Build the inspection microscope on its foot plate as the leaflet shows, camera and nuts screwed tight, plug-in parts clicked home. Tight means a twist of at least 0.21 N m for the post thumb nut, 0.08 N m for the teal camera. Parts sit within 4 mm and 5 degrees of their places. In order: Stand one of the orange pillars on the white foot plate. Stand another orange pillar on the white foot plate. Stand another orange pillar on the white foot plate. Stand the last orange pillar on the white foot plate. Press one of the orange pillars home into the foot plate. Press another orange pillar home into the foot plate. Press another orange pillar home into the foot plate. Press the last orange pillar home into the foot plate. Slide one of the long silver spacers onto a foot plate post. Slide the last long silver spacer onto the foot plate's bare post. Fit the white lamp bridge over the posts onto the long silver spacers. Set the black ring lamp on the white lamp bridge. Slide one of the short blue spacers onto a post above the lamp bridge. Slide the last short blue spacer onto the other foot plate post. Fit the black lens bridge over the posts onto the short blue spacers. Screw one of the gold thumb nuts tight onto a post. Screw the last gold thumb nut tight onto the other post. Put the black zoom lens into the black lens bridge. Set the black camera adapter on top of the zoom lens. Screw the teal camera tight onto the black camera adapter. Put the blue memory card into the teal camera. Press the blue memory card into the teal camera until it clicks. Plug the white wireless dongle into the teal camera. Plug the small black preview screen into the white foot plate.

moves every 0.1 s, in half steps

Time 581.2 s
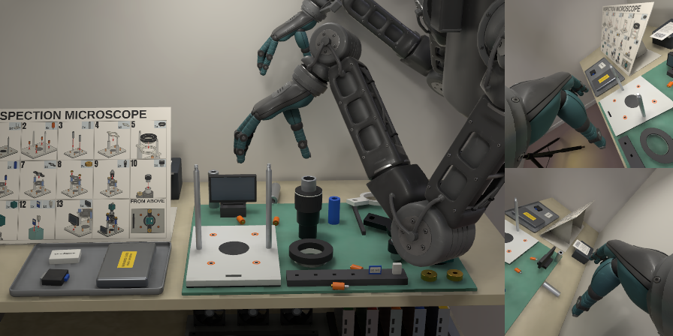C521 R518595675499600500400499498096t515488623i521606624m504606625r487607622e616598669 L506609561500600500600500501096t515512623i521394624m504394625r487393622e566621503

hold
Rm500498500
Ri498500500m500481499r500489501
Ri496500500m500456485r500458494
Ri495500500m502444462r502436467
Rm502458456r503448447
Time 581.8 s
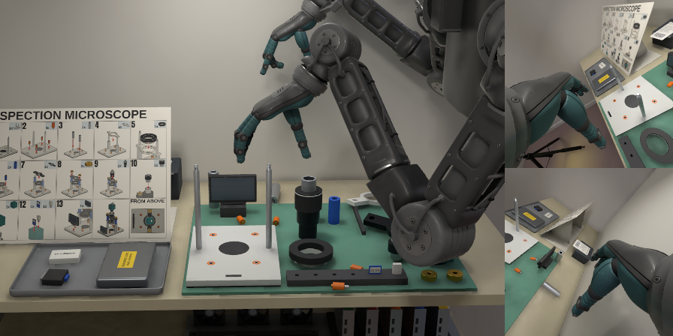C521 R518595675499600500400499498076t515488623i517605624m505553600r488551604e616598669 L506609561500600500600500501096t515512623i521394624m504394625r487393622e566621503

Ri498500500m502481468r502476456
Rr501496478
Rm500499493r500499493
Rt500501500i499499500m500500495r500500495
R504510492498500500500t500512501i499489501
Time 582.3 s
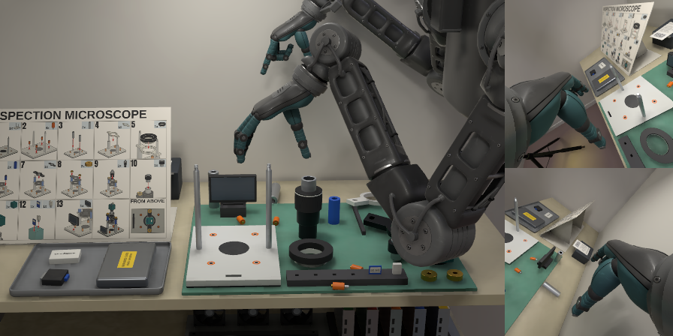C521 R518595675499600500400499498070t515489623i515604624m506544575r490539567e616598669 L506609561500600500600500501096t515512623i521394624m504394625r487393622e566621503

R508528478494502500500t500514501r500501498
R515550462490504500500t500515501i500485501
R521566448486504500500t500513500i500487500
R523576442484504500500t500513500i500487500
R521578440482504500500t500513500i500488500
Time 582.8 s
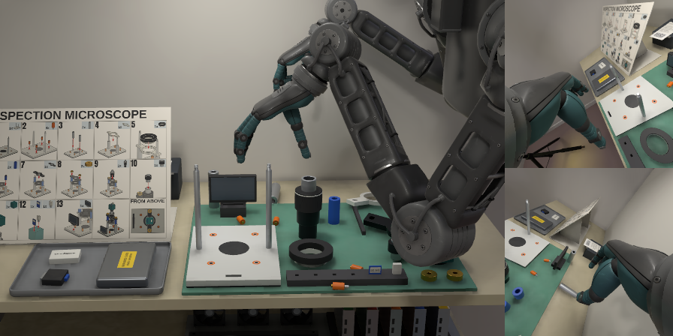C521 R522610663499599489400499501037t515511624i515582625m506544574r490540566e624604659 L506609561500600500600500501096t515512623i521394624m504394625r487393622e566621503

R515580438482506502500t500512500i500488500
R507582438482506502500t500510500i500489500
R499584440482506500500t500508500i500495500
R489582442482504500500t500502500i500496500
R479582444482504502500t500503500
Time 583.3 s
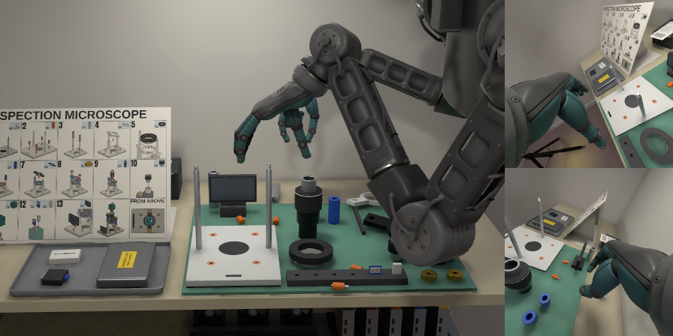C521 R522631647497596473400498506019t515523624i515571625m506543574r490540566e632610642 L506609561500600500600500501096t515512623i521394624m504394625r487393622e566621503

R469582447484506502500t501510497i502487497m500500499r500500499
R463580447484506500500t500501500i500498500m500500501r501500500
R459578449482506500500t501513497i502487497m500500499r500500498
R461576451484504502500t499496501i499505501m500500501r500500501
R467574455488504502500e484512490
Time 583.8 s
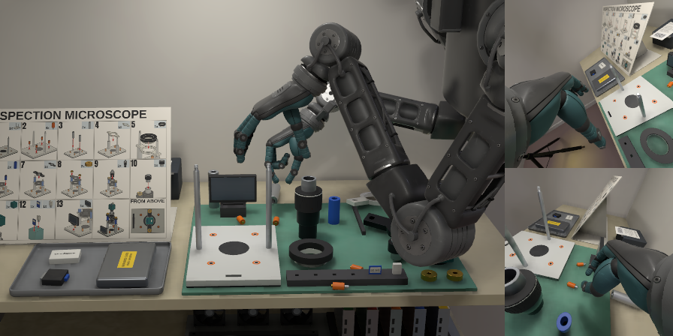C521 R513649635495592461401499511005t516532623i517561624m506543574r490540565e628616633 L506609561500600500600500501096t515512623i521394624m504394625r487393622e566621503

R479562462492502500500r500500501e492502506
R490548478496502500500e496500504
R496528488
R500514492
hold
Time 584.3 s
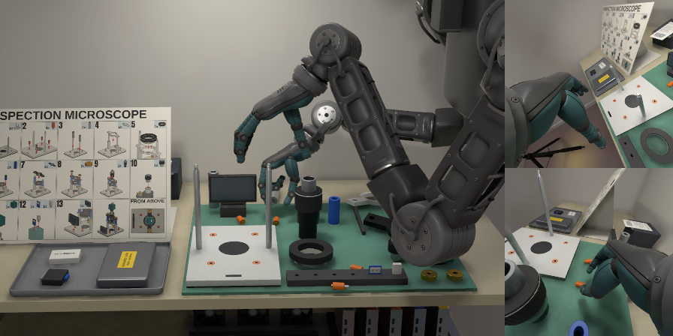C521 R510660628494590458401499512016t515525624i515568625m506543575r490540566e627617633 L506609561500600500600500501096t515512623i521394624m504394625r487393622e566621503

R500500502
hold
hold
R500502500
R500514496
R500528490500502500500
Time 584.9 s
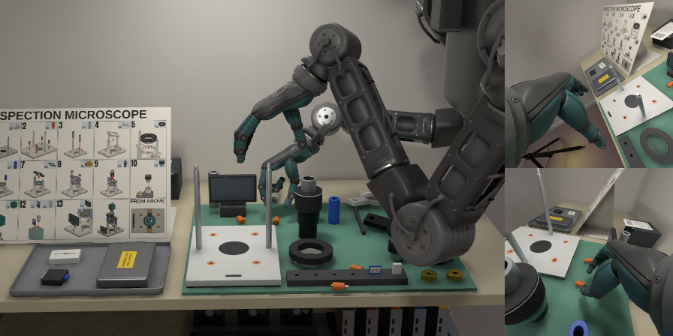C521 R510661628494590458401499512016t515525624i515568625m506543575r490540566e627617632 L506609561500600500600500501096t515512623i521394624m504394625r487393622e566621503

R500534486e502498500
R500536486500502500500e502494516
R500530490e500496514
R500524490e498500502
R500514490
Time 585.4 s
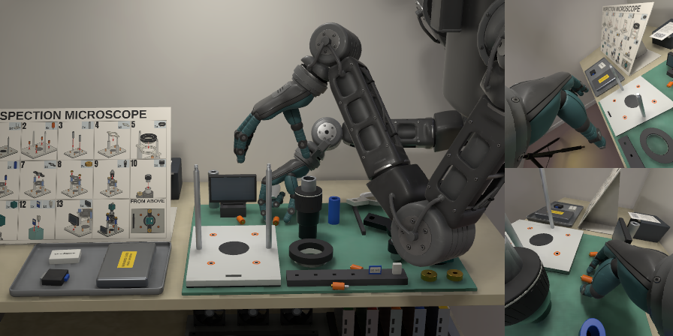C521 R510669625493590458401499513016t515525624i515568625m506543575r490540566e627617634 L506609561500600500600500501096t515512623i521394624m504394625r487393622e566621503

hold
hold
hold
Rt500504500i500497500
hold
Ri500497500
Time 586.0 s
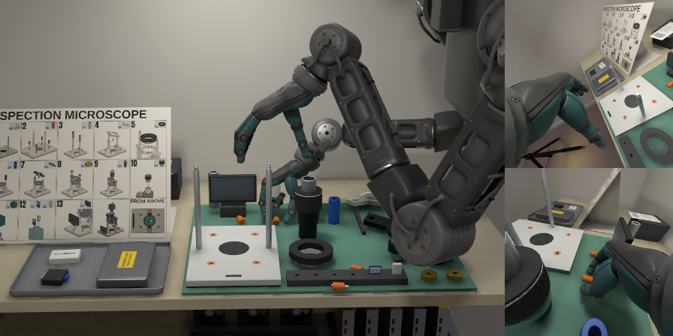C521 R510669625493590458401499513014t515525624i516566625m506543574r490540566e627617633 L507609561500600500600500501096t515512623i521394624m504394625r487393622e567621503

Rt500505500i500497500
Ri500497500
Rt500505500i500497500
Rt500507499i500496500
hold
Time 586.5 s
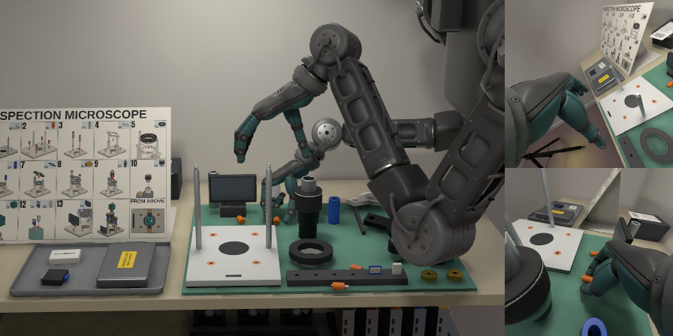C521 R510669625494590458401499513010t515527625i516562625m506543574r490540566e627617633 L507609561500600500600500501096t515512623i521394624m504394625r487393622e567621503

Rt500507499i500496500
Ri500496500
Rt499505500i500496500
Rt499506499i500496500
Rt499507499i500496500
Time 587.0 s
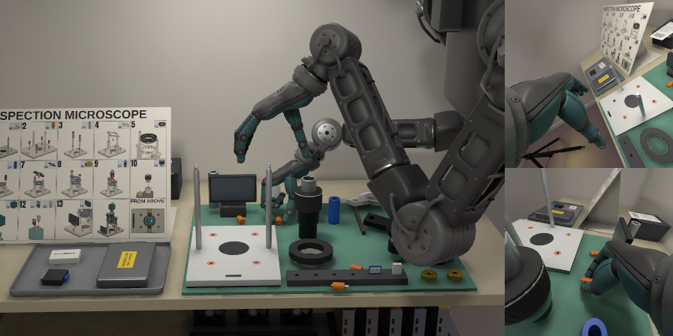C521 R510669625494590458401499513005t516530625i516557626m506543574r490540566e627617633 L507609561500600500600500501096t515512623i521394624m504394625r487393622e567621503

Rt499508499i500495500
Rt500505499i501498499
Rt500510497i501493497m500500498r500500498
Rt500515495i502489495m500500497r500500497
Rt501516495i502488495m500500497r500500497
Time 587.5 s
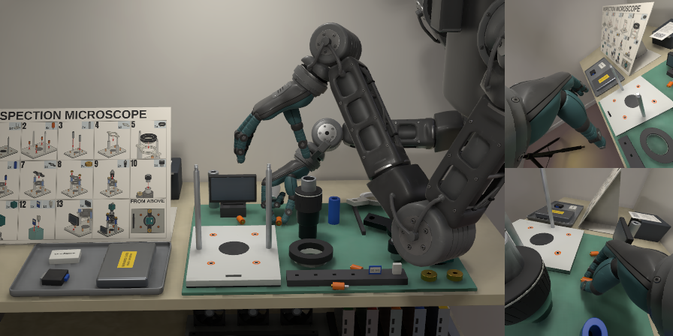C521 R510669625493590458401499513003t516531625i516555625m506543572r490540564e627617633 L507609561500600500600500501096t515512623i521394624m504394625r487393622e567621503

Ri502489496m500500497r500500497
R498502500m500500497r500500497
Rm500500497r500500497
Rm500500497r500500497
hold
Rm500500497r500501497
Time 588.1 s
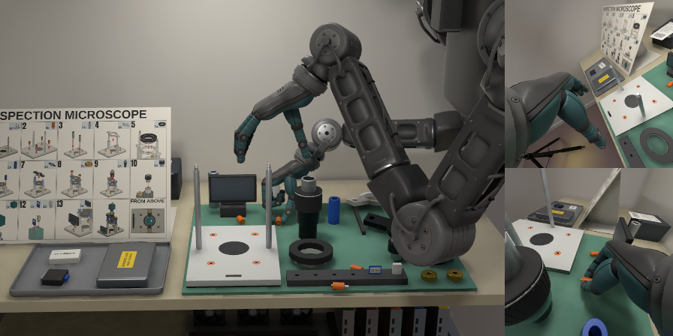C521 R510669625493590458401499513003t516532625i516555625m506544568r490540559e627617633 L507609561500600500600500501096t515512623i521394624m504394625r487393622e567621503

R500500500
R500482502500502500500m500500497
R506466510500504500500m500500497r500501499
R525468538500512500500t500510497i501492497
R545486565500522500500t500507498i501495498m500501499r500502499
